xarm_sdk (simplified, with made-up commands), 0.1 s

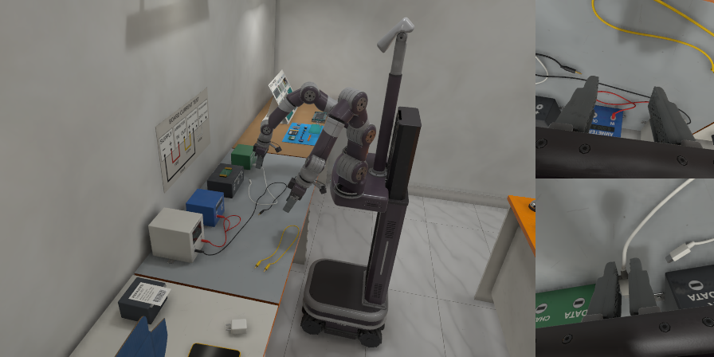R 543 -98 869, 17 0 -99, 1 100 0, 15. L 292 352 957, 42 0 -91, 0 100 -1, 59. Base. Camera 48 1699 1869, 21 -84 -50, -97 -25 2
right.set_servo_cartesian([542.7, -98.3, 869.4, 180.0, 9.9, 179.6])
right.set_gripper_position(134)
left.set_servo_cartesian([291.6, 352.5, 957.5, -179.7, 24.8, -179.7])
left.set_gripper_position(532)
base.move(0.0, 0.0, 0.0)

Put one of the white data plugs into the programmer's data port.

right.set_servo_cartesian([544.3, -107.4, 866.6, 180.0, 9.9, 179.6])
right.set_gripper_position(0)
left.set_servo_cartesian([291.7, 352.5, 957.4, -179.7, 24.8, -179.7])
